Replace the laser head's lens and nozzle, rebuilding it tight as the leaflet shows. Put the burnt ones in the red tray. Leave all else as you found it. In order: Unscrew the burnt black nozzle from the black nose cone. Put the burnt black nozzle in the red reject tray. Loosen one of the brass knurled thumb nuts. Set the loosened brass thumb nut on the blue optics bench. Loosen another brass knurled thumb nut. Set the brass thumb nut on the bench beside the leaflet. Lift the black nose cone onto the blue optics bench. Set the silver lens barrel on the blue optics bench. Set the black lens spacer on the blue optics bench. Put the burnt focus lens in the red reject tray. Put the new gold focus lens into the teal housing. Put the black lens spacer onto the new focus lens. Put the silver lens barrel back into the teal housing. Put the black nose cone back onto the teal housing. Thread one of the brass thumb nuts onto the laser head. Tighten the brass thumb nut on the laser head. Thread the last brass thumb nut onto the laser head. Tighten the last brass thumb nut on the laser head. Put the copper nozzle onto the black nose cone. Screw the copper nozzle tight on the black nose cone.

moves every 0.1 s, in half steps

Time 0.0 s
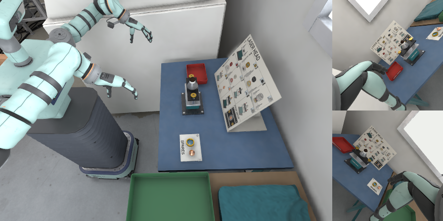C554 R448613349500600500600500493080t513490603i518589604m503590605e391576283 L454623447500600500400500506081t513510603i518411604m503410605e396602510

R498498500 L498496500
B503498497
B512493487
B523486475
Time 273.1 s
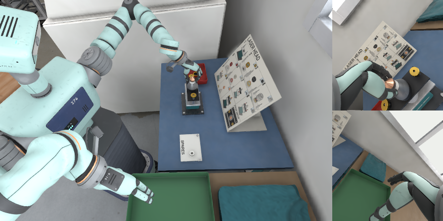C554 R466613271500600500591500459080t513490603i518589604m503590605e390576229 L515651399500600500400500499029t512481605i518441605m504439605e450589460

L499496498501396498500m500498500
L499496498502392499500
L496496499502390501500e572484422
L496496499502388501500
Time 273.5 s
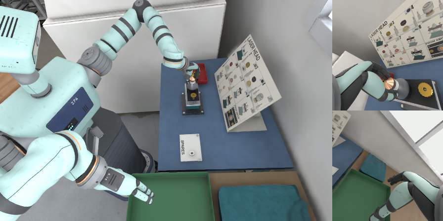C554 R466613271500600500591500459080t513490603i518589604m503590605e390576229 L515651399500600499431499427035t512485605i518437605m504437605e465587447

L498494499502388499500
L496496499502390499500
L496496499502390501500
L496496499500392500500
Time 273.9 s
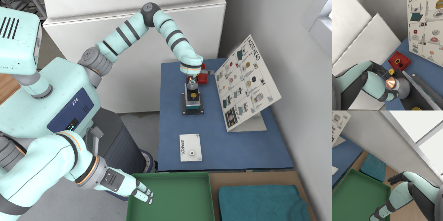C554 R466613271500600500591500459080t513490603i518589604m503590605e390576229 L515650399500600500509500400035t512485605i518437605m504437605e475587433

L498498499500392500500
L498498501500392500500
L498496499500392500500
L496496501500392500500
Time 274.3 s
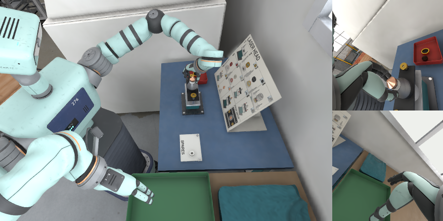C554 R466613271500600500591500459080t513490603i518589604m503590605e390576229 L515650399500600500580500440035t512485605i518437605m504437605e479592429

L496498501500392500500
L498498501498392499500e493546533
L498498501498392499500
L495498503498392499500
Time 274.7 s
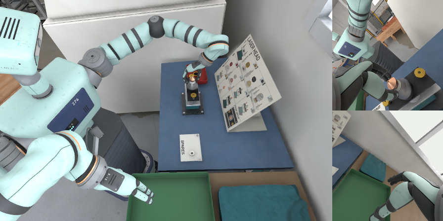C554 R466613271500600500591500459080t513490603i518589604m503590605e390576229 L515650399500600500598500518035t512485605i518437605m504437605e477602437

L495498503499392498500
L498496501499392498500
L498496499498390499500
L496496499499390498500
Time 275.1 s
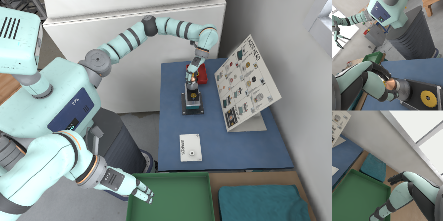C554 R466613271500600500591500459080t513490603i518589604m503590605e390576229 L515651400500600501553499585035t512485605i518437605m504437605e466606451

L497494497499392498500
L497494497499390498500
L497496497499398498500
L495494497497438497500
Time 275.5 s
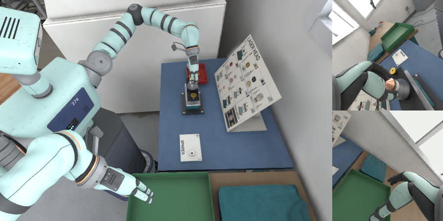C554 R466613271500600500591500459080t513490603i518589604m503590605e390576229 L515650400499600501474498597035t512485605i518437605m504437605e451595461

L497494497497480497500
hold
hold
hold
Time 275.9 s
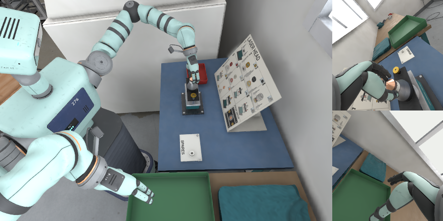C554 R466613271500600500591500459080t513490603i518589604m503590605e390576229 L515650399500600500466500594035t512485605i518437605m504437605e449593461

L496496499501500498500
L494496498t501493500i499505500m499505500
L496498501
L496498501500502500500t500493500i500505500m500505500
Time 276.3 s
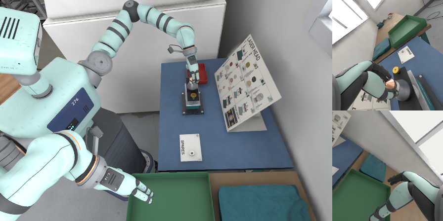C554 R466613271500600500591500459080t513490603i518589604m503590605e390576229 L515650400500600500466500594027t513481605i518441605m503441605e449593461

Lt500499500i500505500m500505500
L498498499500502500500i500505500m500505500
Lt500498500i500501500m500501500
L496496499501506498500t501491498i500503499m500501499
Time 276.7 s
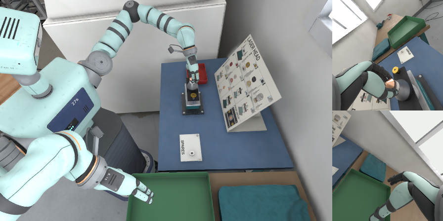C554 R466613271500600500591500459080t513490603i518589604m503590605e390576229 L515650400500600500467500594024t513481605i518444606m503444606e449593461

L496496499501510498500t501484496i500506498m500503498
L498498499500526500500t501481494i500509497m500505498
L498496499502550501500
L498496499502576501500i499510497m501506498
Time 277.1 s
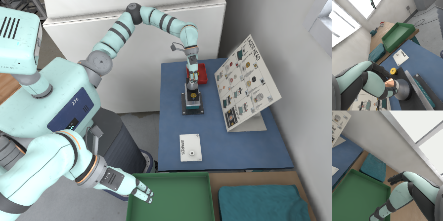C554 R466613272500600500591500459080t513490603i518589604m503590605e390576229 L515650400501600500488500599021t513477604i518444605m503444605e453597460

L499496498502596501500
L499498498500608500500
L499498498500610500500
L497496497502610501500
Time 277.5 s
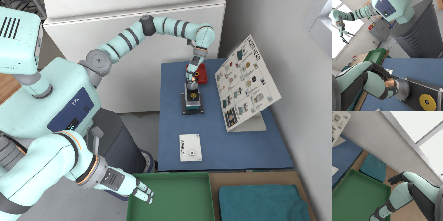C554 R466613271500600500591500459080t513490603i518589604m503590605e390576229 L515650400501600499561500579021t514477604i518444605m504444605e467607450

L497496495504610501500
L497496495504610501500
L497496495502610501500
L495496495502610501500t498483495
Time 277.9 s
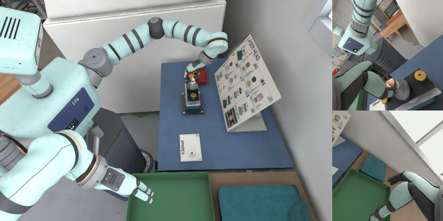C554 R466613271500600500591500459080t513490603i518589604m503590605e390576229 L515651400500600499600500509021t515478604i518444605m504445605e477602436

Re502502499 L495496495502610499500e514438446
L495496497502612499500
L495496497502612499500
L495496497502610501500
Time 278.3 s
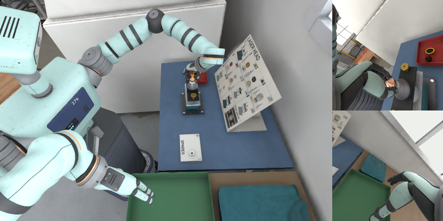C554 R466613271500600500591500459080t513490603i518589604m503590605e390576229 L515651400501600500573499432021t515478604i518444605m504445605e478590429

L495496497502610501500t496483495
L495496497502612501500
L495496497502612501500
L494496498500610500500
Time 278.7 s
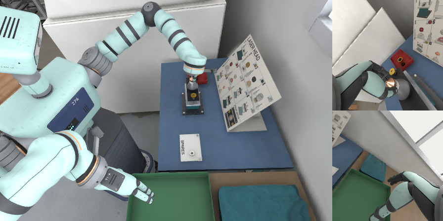C554 R466613271500600500591500459080t513490603i518589604m503590605e390576229 L516651400500600500498500400021t514477604i518444605m504444605e474585433

L494496498500610500500
L494496498500610500500
L494496498500610500500
L494496500500610500500
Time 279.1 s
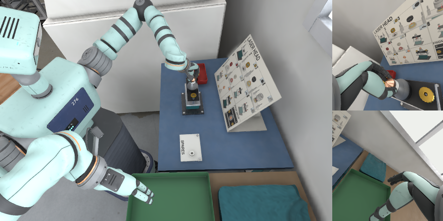C554 R466613271500600500591500459080t513490603i518589604m503590605e390576229 L516651399500600501425500434021t513477604i518444605m504443605e463585447

L494496500500610500500
L494496500498610499500
L494496500498612501500
L496496501498586499500
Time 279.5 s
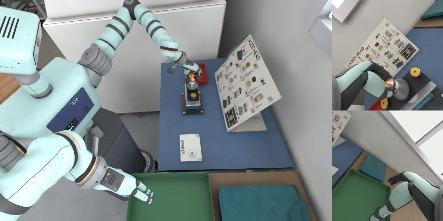C554 R466613271500600500591500459080t513490603i518589604m503590605e390576229 L515651399499600501401499511021t511477604i518444605m504443605e449590461

L498494501497540497500
hold
hold
L498496501500500500500
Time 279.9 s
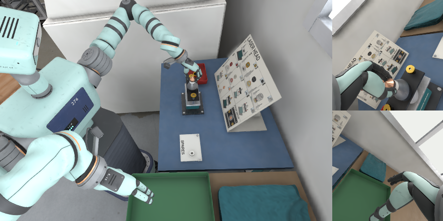C554 R466613271500600500591500459080t513490603i518589604m503590605e390576229 L515651399500600500404500529021t511477604i518444605m504443605e446591462

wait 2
Lt500492498i500506499m500504499
L498496501500498500500t500499500i500500501m500501500
L498496501500496500500t500501500i500499500m500499500
L498496499500488500500t500501500i500499500m500498500
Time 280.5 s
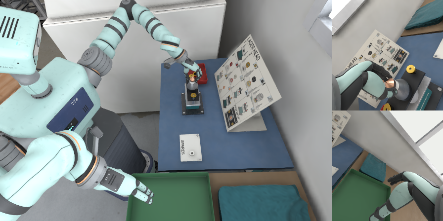C554 R466613271500600500591500459080t513490603i518589604m503590605e390576229 L515650399500600500403500526024t512479605i518442606m503442606e446591462

L498498499500460500500t500502499i500498499m500498499
L498498499500430500500t500502500i500497500m500497500
L496496499500408500500t500505500i499495500m500496500
L496496499500396500500
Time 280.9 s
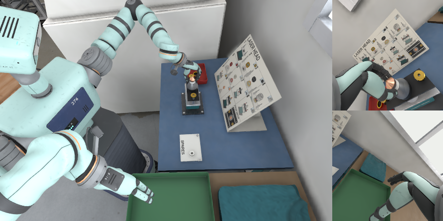C554 R466613271500600500591500459080t513490603i518589604m503590605e390576229 L515651400500600499404500470032t512482604i518438606m504438605e453589457

L499496498502392499500t501503500i500498500e576478429
L499496498502390499500
L496496499502388501500
L496498499502390501500
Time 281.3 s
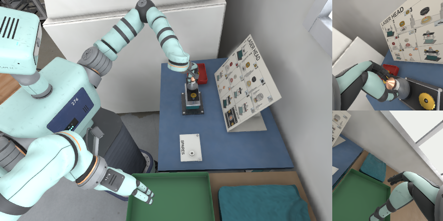C554 R466613271500600500591500459080t513490603i518589604m503590605e390576229 L515650400501600499458500409034t513484604i518437606m503437605e468586443

L496496499502390501500
L496496499500390500500
L496498499500392500500
L498498499500392500500
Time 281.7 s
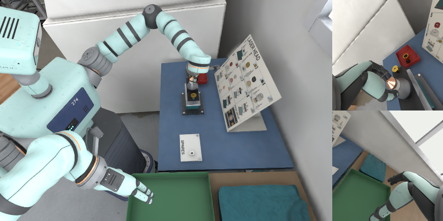C554 R466613271500600500591500459080t513490603i518589604m503590605e390576229 L515650399501600500539500408035t513484604i518437606m503437605e476587431

L498496499500392500500
L496498501500392500500
L496498501500392500500
L498498501498392499500
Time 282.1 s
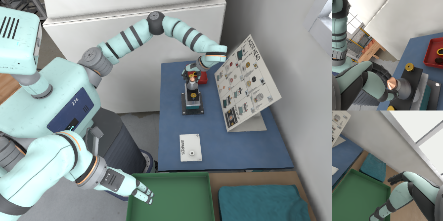C554 R466613271500600500591500459080t513490603i518589604m503590605e390576229 L515650399501600501595500467035t513484604i518437606m503437605e478594430

L498498501498392499500e494538531
L498498501500392500500
L498496501498392499500
L496496501499392498500
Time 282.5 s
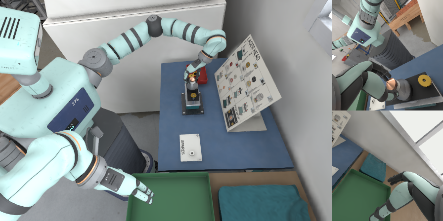C554 R466613271500600500591500459080t513490603i518589604m503590605e390576229 L515651400500600501592500538035t513484604i518437606m503437605e475602440

Re506502502 L496496501499392498500e451522568
L496496499499392498500
L498496499499390498500
L497496497497390497500
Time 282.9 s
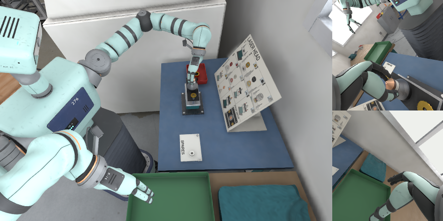C554 R466613272500600500591500459080t513490603i518589604m503590605e390576229 L515651400500600502524498597035t513484604i518437606m503437605e462602454

L497496497497392497500
L497494497497398497500
L497494497497438497500
L497496497499480498500
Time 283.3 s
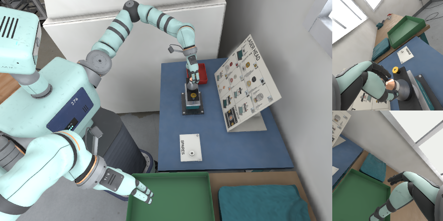C554 R466613271500600500591500459080t513490603i518589604m503590605e390576229 L515650400500600500466500594035t513484604i518437606m503437605e450593461

hold
hold
hold
hold
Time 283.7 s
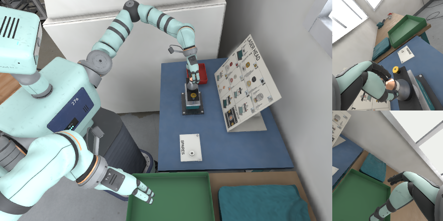C554 R466613271500600500591500459080t513490603i518589604m503590605e390576229 L515651400500600500466500594035t513484604i518437606m503437605e449593461

L494496500
hold
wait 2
Lt500495500i500506500m500505500
hold
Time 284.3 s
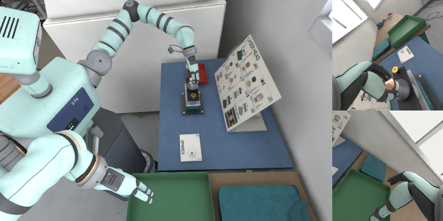C554 R466613271500600500591500459080t513490603i518589604m503590605e390576229 L515651400500600500466500594033t513483604i518438606m504438606e449592461

Lt500495500i500506500m500506500
L498496501500502500500t500496500i500507500m500506500
Lt500501500i500507500m500506500
L496498499500502500500t500498500i500504499m500502499
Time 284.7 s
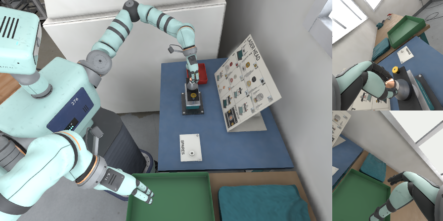C554 R466613271500600500591500459080t513490603i518589604m503590605e390576229 L515650400500600500467500594023t513480605i518444606m503444606e449592461

L496498499500508500500t500491498i499507497m500503498
L496498501500516500500t501484496i499509496m500504498
L498498501500538500500t501483495i499510496m500504498
L498496501500564500500t500490497i500507498m500503499
